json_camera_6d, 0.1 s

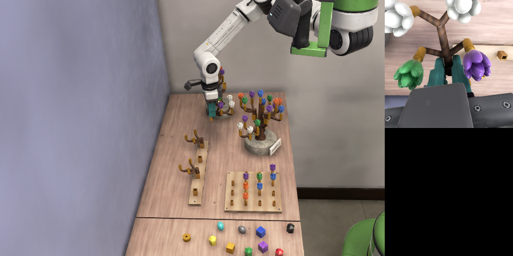R 80 -64 1734, 9 80 60, 11 59 -80, 14. Base. Camera 1149, -10 -79 -60
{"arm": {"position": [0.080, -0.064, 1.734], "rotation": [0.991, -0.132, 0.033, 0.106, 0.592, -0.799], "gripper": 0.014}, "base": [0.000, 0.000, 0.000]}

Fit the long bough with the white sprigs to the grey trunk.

{"arm": {"position": [0.085, -0.078, 1.748], "rotation": [0.995, -0.033, -0.099, -0.059, 0.607, -0.793], "gripper": 0.000}, "base": [0.000, 0.000, 0.000]}
